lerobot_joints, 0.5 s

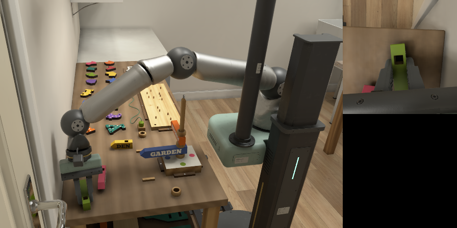R joints -94 70 24 49 -5 62 97, -188 675 16, -30 -5 -95, -14 99 -1, 19. Torso joints 477. Base. Camera -915 607 679, 86 -21 -48, -21 -98 4
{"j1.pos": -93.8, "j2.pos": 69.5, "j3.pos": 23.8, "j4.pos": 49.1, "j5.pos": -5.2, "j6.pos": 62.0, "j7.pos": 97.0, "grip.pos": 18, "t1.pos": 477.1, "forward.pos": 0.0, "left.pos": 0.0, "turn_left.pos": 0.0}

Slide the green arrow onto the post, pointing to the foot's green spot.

{"j1.pos": -91.5, "j2.pos": 63.1, "j3.pos": 27.8, "j4.pos": 52.1, "j5.pos": -7.3, "j6.pos": 67.8, "j7.pos": 94.0, "grip.pos": 0, "t1.pos": 477.9, "forward.pos": 0.0, "left.pos": 0.0, "turn_left.pos": 0.0}
